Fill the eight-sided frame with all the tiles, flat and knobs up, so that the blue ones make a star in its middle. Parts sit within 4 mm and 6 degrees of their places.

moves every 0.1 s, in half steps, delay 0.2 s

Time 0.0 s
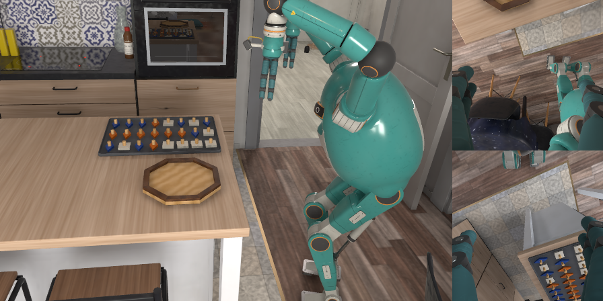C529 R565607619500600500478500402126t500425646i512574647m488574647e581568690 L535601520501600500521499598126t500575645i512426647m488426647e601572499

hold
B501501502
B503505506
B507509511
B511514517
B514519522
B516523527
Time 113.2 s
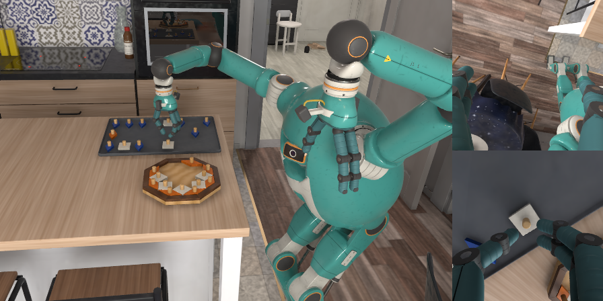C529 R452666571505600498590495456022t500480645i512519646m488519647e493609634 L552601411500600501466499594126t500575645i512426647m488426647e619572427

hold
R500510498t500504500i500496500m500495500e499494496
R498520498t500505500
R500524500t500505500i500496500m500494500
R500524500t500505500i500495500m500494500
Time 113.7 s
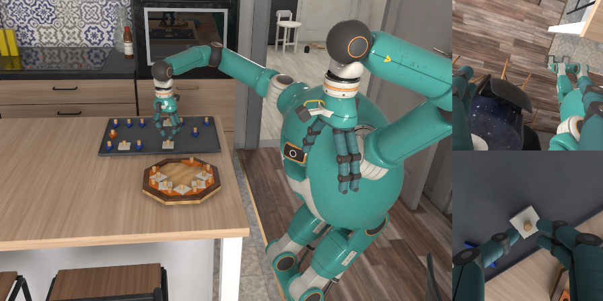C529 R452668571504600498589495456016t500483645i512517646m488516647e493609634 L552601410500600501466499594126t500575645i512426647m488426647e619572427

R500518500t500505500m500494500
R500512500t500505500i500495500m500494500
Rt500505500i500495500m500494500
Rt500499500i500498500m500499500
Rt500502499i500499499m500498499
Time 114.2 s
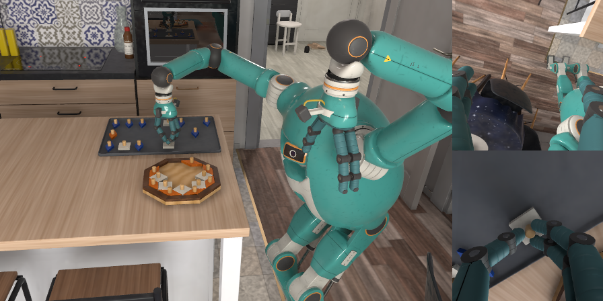C529 R452673571504600498590495456004t500489646i512511647m488509647e492610634 L552601411500600501466499594126t500575645i512426647m488426647e619572427

hold
R500498500t500505499i500498500m500497499
R500484500i500498500
R500466498i500497499
R503452495t500503499
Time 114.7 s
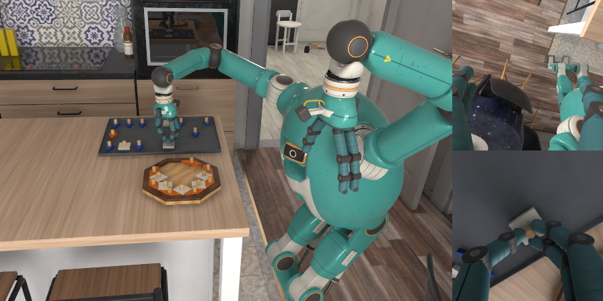C529 R452671571504600498590495456003t500490646i512512647m488508647e492610634 L552601411500600501466499594126t500575645i512426647m488426647e619572427

R506448491
R517460474
R530478453500498498500
R540490435
R547496428500498500500e481488463
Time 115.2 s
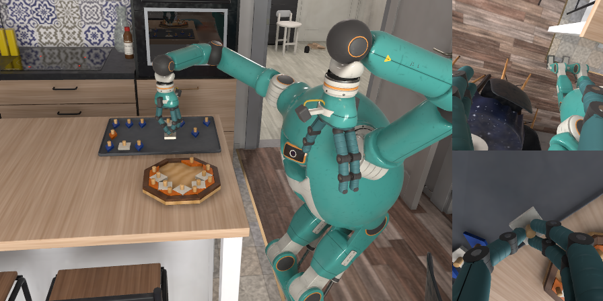C529 R456660565505600498590495456002t500490646i512512647m488508647e491607631 L552601411500600501466499594126t500575645i512426647m488426647e619572427

R549500425500496500500
R548500423
R548502423
R546500424498498500500
R547502428498496500500e481494443
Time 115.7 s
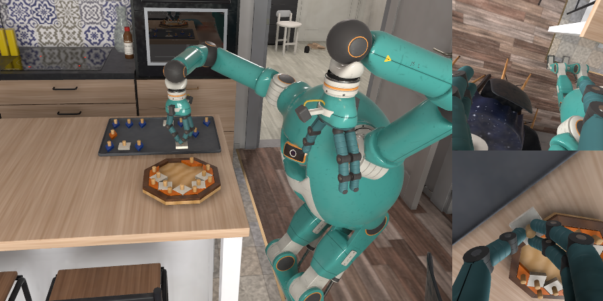C529 R469660544505600498591495458002t500490646i512512647m488508647e485606618 L552601411500600501466499594126t500575645i512426647m488426647e619572427

R544504432e485490442
R536506444
R525508460
R514506477498498500500
R508506488
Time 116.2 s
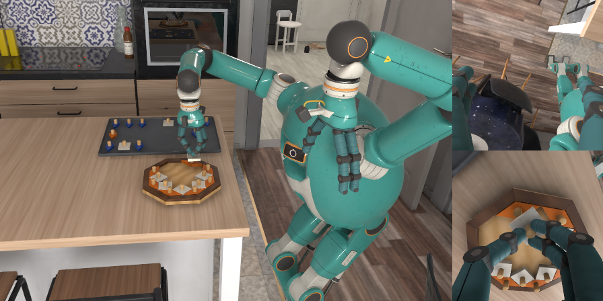C529 R480661528504600497591495460002t500490646i512512647m488508647e480604604 L552601410500600501466499594126t500575645i512426647m488426647e619572427

hold
hold
hold
R498508498502502500500
R498516498502506500500
R500520498502506502500
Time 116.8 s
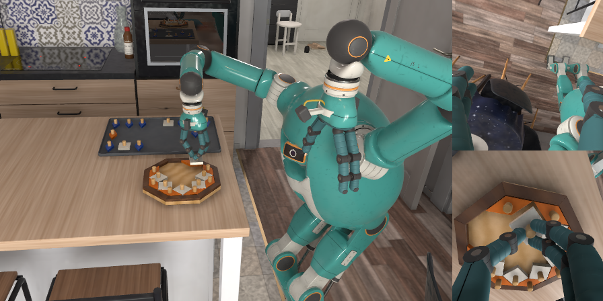C529 R481662526504600497592495460002t500490646i512512647m488508647e480605603 L552601411500600501466499594126t500575645i512426647m488426647e619572427

R500522498502504502500
R500520498
R500516500
R503512504
R505510505
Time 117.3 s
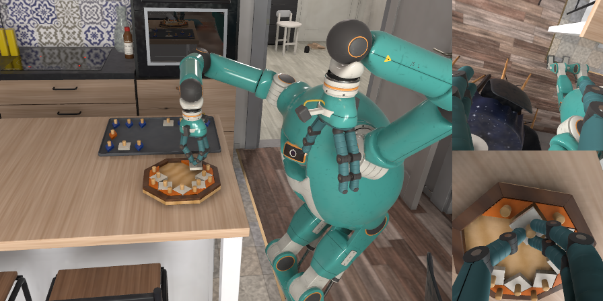C529 R480668525504600499590496457002t500490646i512512647m488508647e479607601 L552601410500600501466499594126t500575645i512426647m488426647e619572427

R503508504
R500506502
R500504500
hold
hold
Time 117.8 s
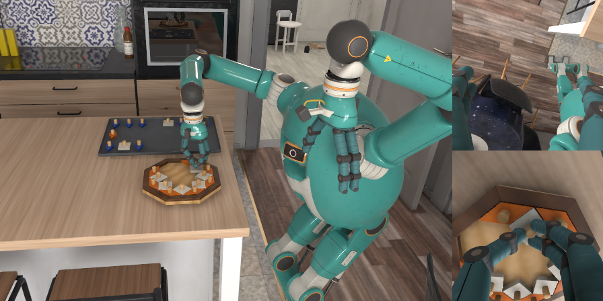C529 R481670526504600498590496457002t500490646i512512647m488508647e479608602 L552601411500600501466499594126t500575645i512426647m488426647e619572427

Ri500498500m500499500
R500502500t500501500i500499500m500499500
Rt500499500i500501500m500501500
R500500500t500498500i500502500m500502500
R500490500t500496500i500504500m500504500
R500476502t500495500i500505500m500505500
R501464504500502500500t500492500i500509500m500511500
R500460508500504500500t500494499i500505499e508478511
R497468527500512500500i500502499m500506499e514476528
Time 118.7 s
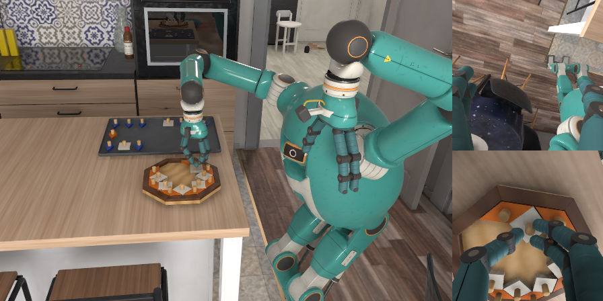C529 R481667527504600498590496457012t500485646i512516647m488512647e479606603 L552601410500600501466499594126t500575645i512426647m488426647e619572427

R496482552500520500500i500499500
R496494572500528500500
R495500587500534498500
R493500591500536498500
R493500591500536500500
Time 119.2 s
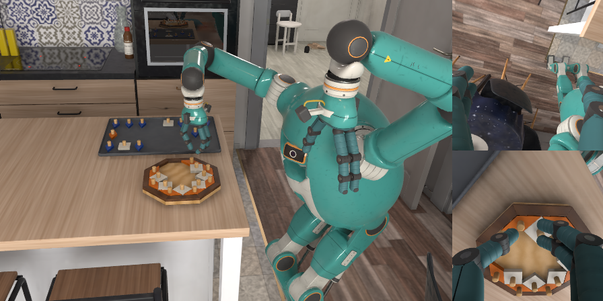C529 R480661539503600497581496441022t500480645i512519647m488519646e485604618 L552601411500600501466499594126t500575645i512426647m488426647e619572427

R495500589502536500500
R495500589502536500500
R493500591500536500500
R493500591500536498500
R493500591500536498500
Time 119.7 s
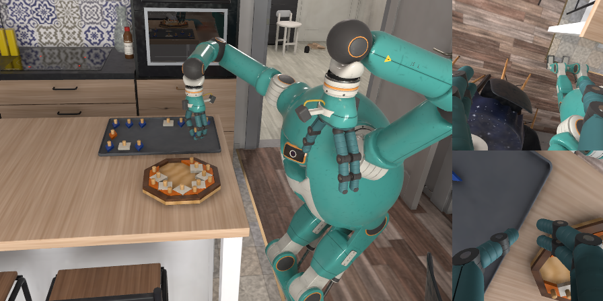C529 R479661565502600496556495417022t500480645i512519647m488519646e500605641 L552601410500600501466499594126t500575645i512426647m488426647e619572427

R493502589500536500500
R494506585502534500500
R495510580502532500500
R495516566500526500500
R495520548500518500500
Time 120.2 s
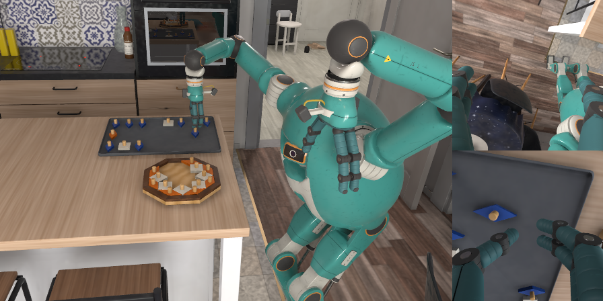C529 R477662589502600495525495403022t500480645i512519647m488519646e519606656 L552601411500600501466499594126t500575645i512426647m488426647e619572427

R498518529500512500500
R498514513
R499508504
hold
hold
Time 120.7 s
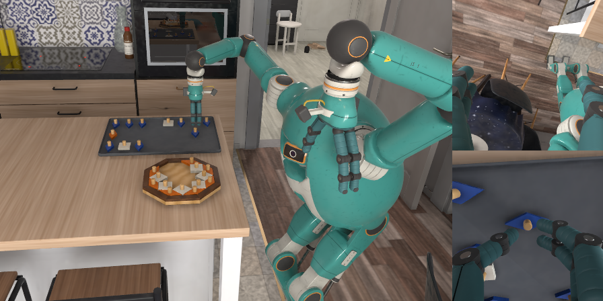C529 R476666599501600494512494401022t500480645i512519647m488519646e525606659 L552601411500600501466499594126t500575645i512426647m488426647e619572427

hold
R500510498t500504501i500494500m500496501
R502520498502502500500t500504501
R502524498t500505500i500494500m500496500
R500522500t500506500i500494500m500494500
R500518500t500506500i500494500m500494500
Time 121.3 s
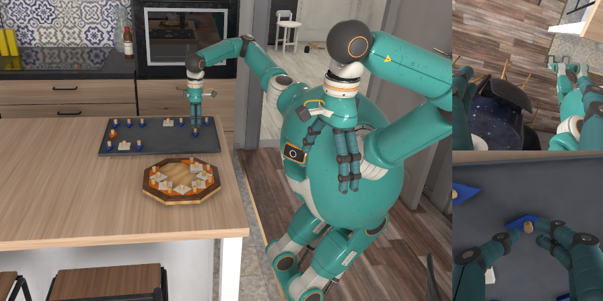C529 R476669599501600495511495401015t500483646i512515647m488516647e524606658 L552601411500600501466499594126t500575645i512426647m488426647e619572427

R500512500t500506500i500494500m500495500
Rt500506500i500494500m500494500
Rt500503499i500498499m500497499
hold
Rt500502498
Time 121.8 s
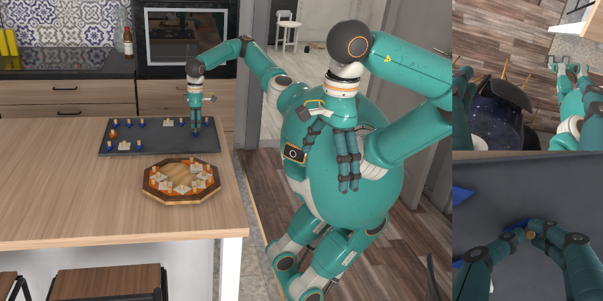C529 R476672599501600495511495401003t500489647i512508648m488511648e524606658 L552601411500600501466499594126t500575645i512426647m488426647e619572427

R500498500
R500484500
R500468500
R499452496
R497446486500504500500
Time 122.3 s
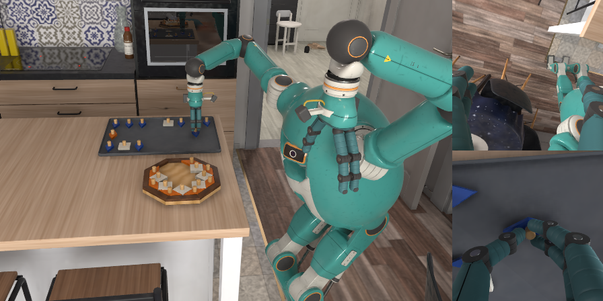C529 R476670599501600495511495401003t500489646i512508647m488511647e524606658 L552601411500600501466499594126t500575645i512426647m488426647e619572427

R497460464500514500500
R492478440500524500500
R490490418500530500500
R488498407500534500500e424492448
R489500402500536500500
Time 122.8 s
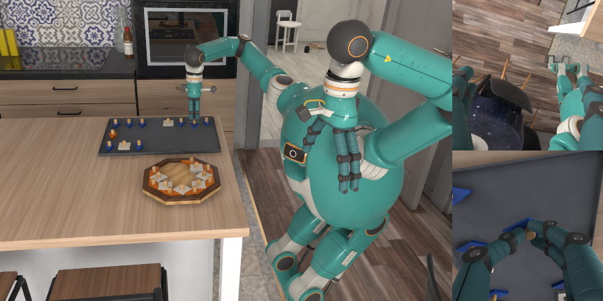C529 R475660589500600495498495400003t500489646i512508647m488511647e514606653 L552601411500600501466499594126t500575645i512426647m488426647e619572427

R487498403500538500500
R489502402500538500500
R489500402498538500500
R487500403498538500500e445492419
R487500405500536500500e452486414
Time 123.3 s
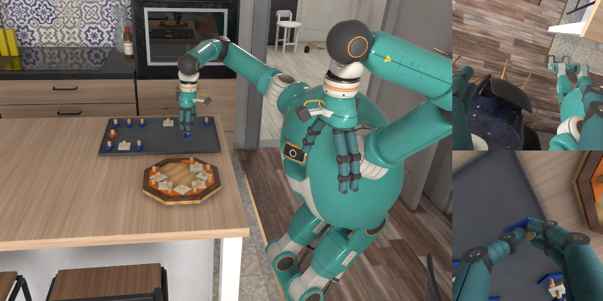C529 R472660562499600496464496407003t500489646i512508647m488511647e494604633 L552601411500600501466500594126t500575645i512426647m488426647e619572427

R489500404500536500500
R489500402498538500500
R489500402498538500500
R489500404500536500500
R488502407500536502500
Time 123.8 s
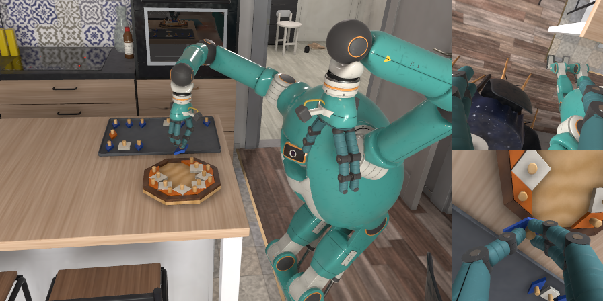C529 R468660534498600497434496425003t500489646i512508647m488511647e482602608 L552601411500600501466500594126t500575645i512426647m488426647e619572427

R489504412498534502500e492494416
R492506430498526500500
R494506448498520500500
R496508470500512500500
R497506486500504500500
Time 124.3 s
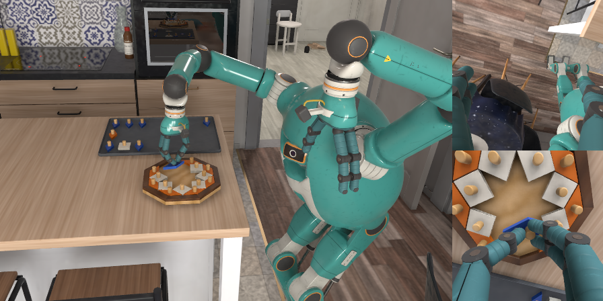C529 R465661512496600498415496448003t500489646i512508647m488511647e479602586 L552601410500600501466500594126t500575645i512426647m488426647e619572427

R499502496
hold
hold
R500508498498502502500
R499516496498504502500
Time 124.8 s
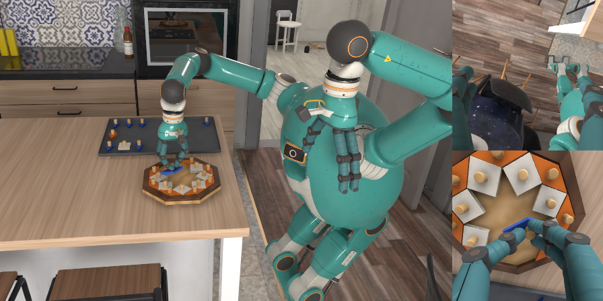C529 R465662509496600498413496451003t500489646i512508647m488511647e479602584 L552601411500600501466499594126t500575645i512426647m488426647e619572427

R500522498500504502500
R500524498
R500522498
R498516500
R495512497
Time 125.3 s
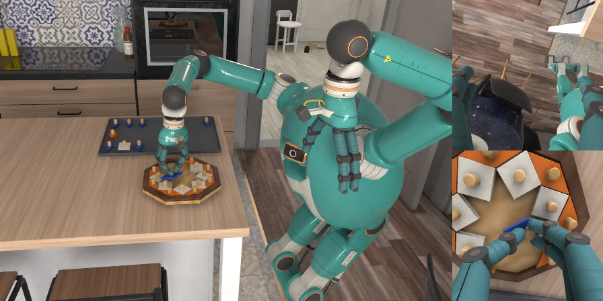C529 R465667508495600497412494454003t500489646i512508647m488511647e479605584 L552601411500600501466499594126t500575645i512426647m488426647e619572427

R490510492
R493508493
R498506498
hold
hold
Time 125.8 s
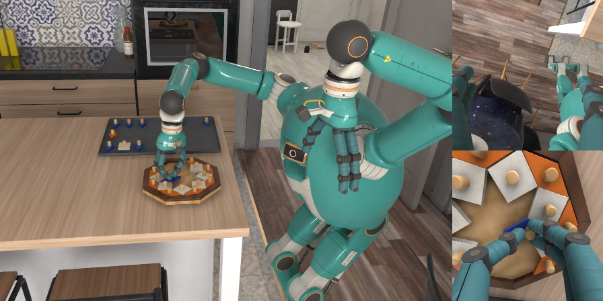C529 R463670507495600498412494454003t500489646i512508647m488511647e478606582 L552601410500600501466499594126t500575645i512426647m488426647e619572427

hold
R500502500t500501499i500500499m500499499
Rt500499500i500499500m500499500
Rt500498500i500502500m500502500
R500498500t500497500i500503500m500503500
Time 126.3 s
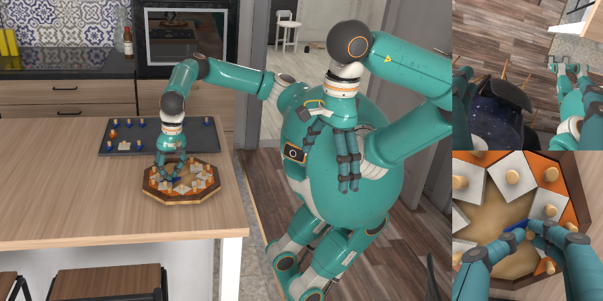C529 R463670507495600497412494454004t500489646i512508646m488511647e478606582 L552601411500600501466499594126t500575645i512426647m488426647e619572427

R500488500t500496500i500505500m500505500
R500476500t500493500i500509500m500508500
R501464504i500508500m500506500e506478501
R502458512500498500500e507472507
R507468533500490500500
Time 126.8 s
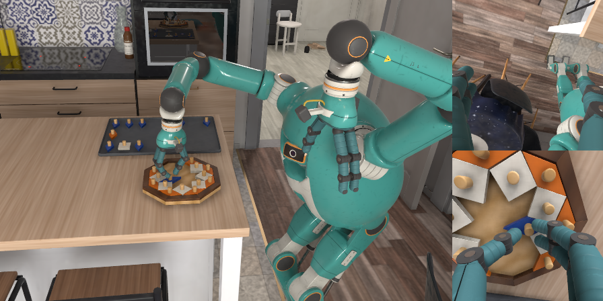C529 R463666507495600497412494454018t500482646i512516646m488518647e479604583 L552601410500600501466499594126t500575645i512426647m488426647e619572427

R512484559500482500500
R516494582500474500500
R519498596500470500500
R518500604502468500500
R518500604502468500500m500499500e528500602
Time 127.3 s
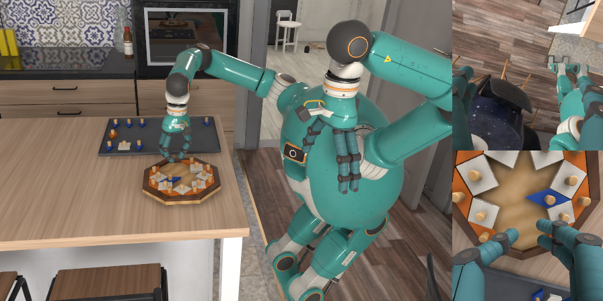C529 R467661525495600496422493438022t500480646i512519646m488520647e481602601 L552601411500600501466499594126t500575645i512426647m488426647e619572427

R520502602502468498500e536500601
R520500602500468498500e544504599
R520500602500468500500e552506598
R520500604502468500500e559506592
R520500604502468498500
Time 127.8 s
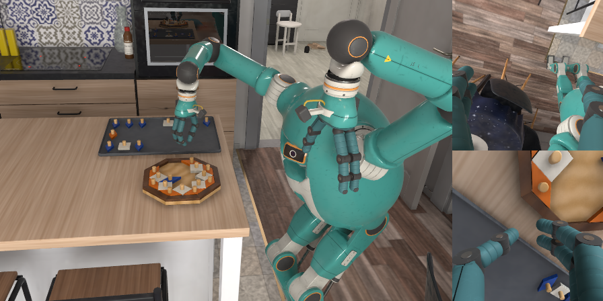C529 R473661554496600495445493417021t500480646i512519646m488519647e492602630 L552601411500600501466499594126t500575645i512426647m488426647e619572427

R520500602502468498500
R518502602502468500500
R518500602500468500500
R520500602500468500500
R520500602502468500500
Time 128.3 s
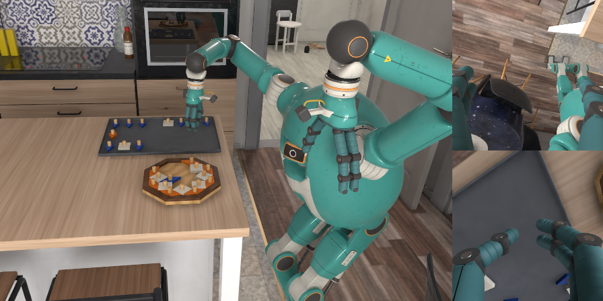C529 R478661582498600494472494404021t500480646i512519646m488519647e514605652 L552601411500600501466499594126t500575645i512426647m488426647e619572427

R520500602502468500500
R520500602502468500500e590512535
R519506598502468500500e583516529
R516512591500470500500e575514520
R513518575500476500500e560512513
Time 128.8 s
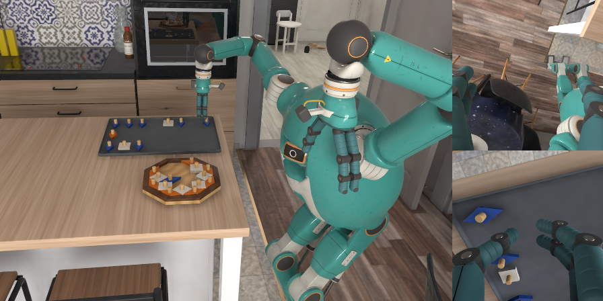C529 R484661611500600494502494400021t500480646i512519646m488519647e540608664 L552601411500600501466499594126t500575645i512426647m488426647e619572427

R511520555502482500500
R506518531502490500500
R503514516502496500500
R501508506
R500502500500498500500
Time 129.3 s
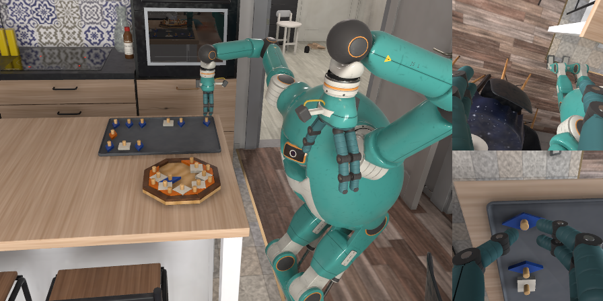C529 R487666624501600495516495402021t500480646i512519646m488519647e550610666 L552601411500600501466499594126t500575645i512426647m488426647e619572427

hold
hold
R498510500t500505500i500496500m500495500
R496520503500502500500m500494500
R498524502t500506500i500495500m500494500
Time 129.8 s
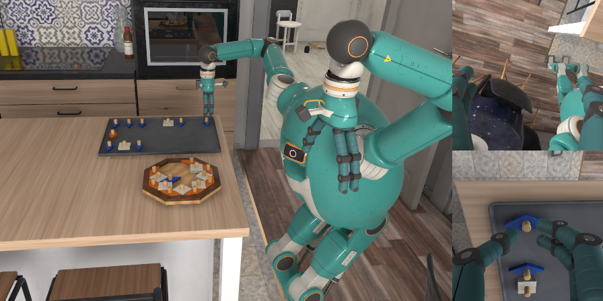C529 R486667624501600495517495402020t500481646i512518646m488518647e550609666 L552601411500600501466499594126t500575645i512426647m488426647e619572427

R498524500t500506500i500495500m500494500
R500518500t500506500i500495500m500494500
R500510500t500506500i500495500m500494500
R500504500t500500499i500495500m500499499
Rt500503498i500499499m500498498
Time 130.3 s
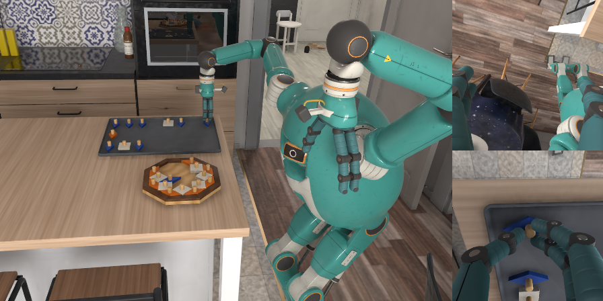C529 R486672624501600495517494402004t500489646i512512647m488510647e550609666 L552601411500600501466499594126t500575645i512426647m488426647e619572427

hold
hold
R500484500m500499500
R500466498
R499452494
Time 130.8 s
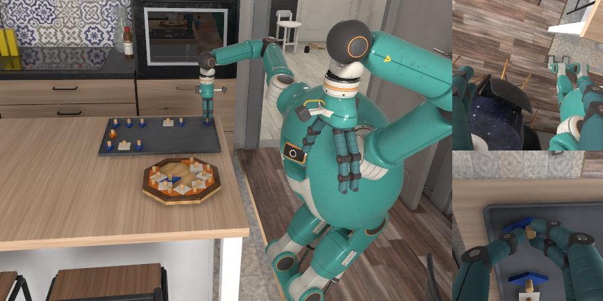C529 R486671624501600495517494402004t500490645i512512646m488509646e550609666 L552601411500600501466499594126t500575645i512426647m488426647e619572427

R499448486
R495460462502504500500
R492478436500508500500e447500492
R487492413500510500500
R484498399500510500500
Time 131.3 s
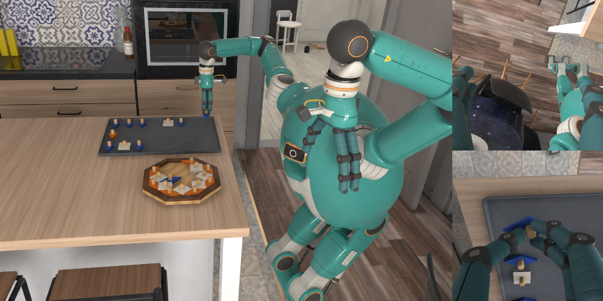C529 R485660616501600495513495401004t500490645i512512646m488510647e544608665 L552601411500600501466499594126t500575645i512426647m488426647e619572427

R485500395500510500500
R485500395498512500500
R485500395498512500500
R485500395500512500500
R485500393500512500500
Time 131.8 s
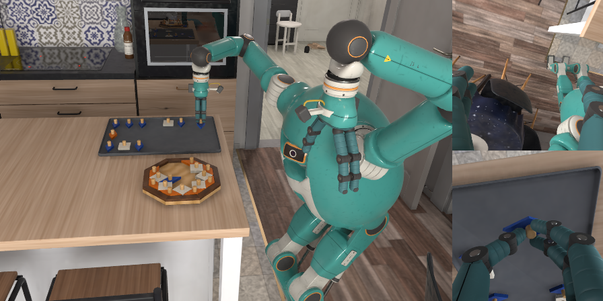C529 R481660587500600495503495400004t500490645i512512646m488510647e518605655 L552601411500600501466500594126t500575645i512426647m488426647e619572427

R485500395498512500500e416490427
R485500395498510500500e423490421
R484498395498510500500e428494414
R484500395498512500500e435496407
R485500395498512500500e444494403
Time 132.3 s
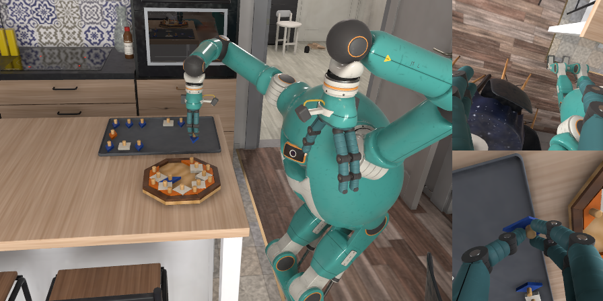C529 R477660558500600495492495400004t500490645i512512646m488510647e494603634 L552601411500600501466500594126t500575645i512426647m488426647e619572427

R485500395500512500500e452494403
R485500395500510500500e460496402
R485500395498510500500t500501500i500497499m500498499e471494402
R486500397498512502500e478496400
R487500401498512502500
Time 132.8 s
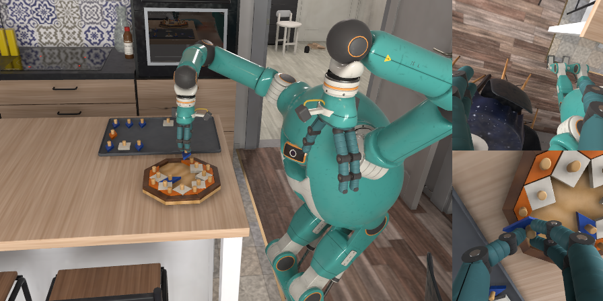C529 R472660528500600495482495402004t500490645i512512646m488510647e482601606 L552601410500600501466500594126t500575645i512426647m488426647e619572427

R488502407498510500500
R489506423500508500500
R493510444
R496508468498502500500
R497504484498502500500
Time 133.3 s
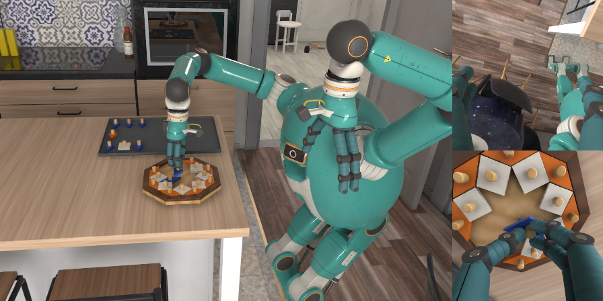C529 R469662505499600496473496404004t500489646i512511646m488509646e479603582 L552601410500600501466499594126t500575645i512426647m488426647e619572427

hold
hold
hold
R500508500
R500516500502500502500
R500522502
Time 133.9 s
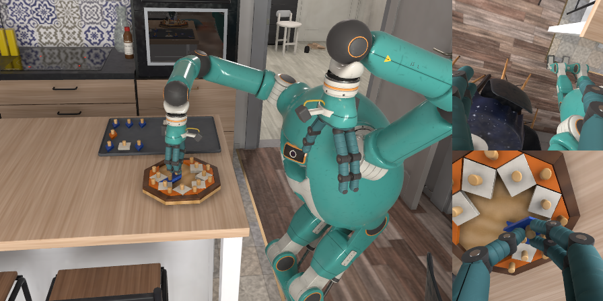C529 R469662503498600495473495404004t500489646i512511646m488509646e479604581 L552601411500600501466499594126t500575645i512426647m488426647e619572427

R500522502502502500500
R500514500
hold
R500500500
hold
